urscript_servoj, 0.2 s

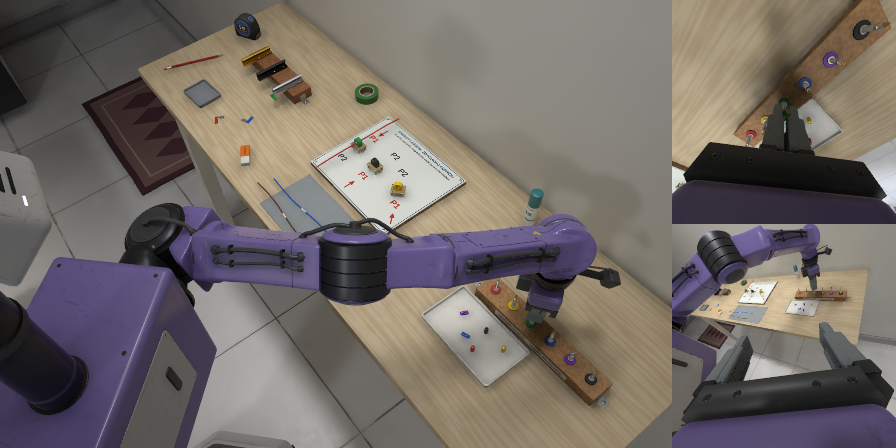R joints 131 73 68 131 131 45 -37, 401 -70 354, 18 88 -45, 95 -27 -17, 94. L joints 104 -11 -46 54 75 -81 162, 642 348 77, 0 0 -100, -20 -98 0, 9. Torso joints 726. Camera 448 -180 1014, -16 58 -80, 98 16 -8
servoj([2.2854, 1.2796, 1.1853, 2.2944, 2.2786, 0.7801, -0.6502]) # right
rq_move(0) # right
servoj([1.8203, -0.1938, -0.8077, 0.9410, 1.3113, -1.4103, 2.8227]) # left
rq_move(232) # left
set_torso([0.726])

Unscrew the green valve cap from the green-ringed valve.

servoj([1.8362, -0.1761, -0.7610, 0.9388, 1.2527, -1.3897, 2.2721]) # left
rq_move(209) # left
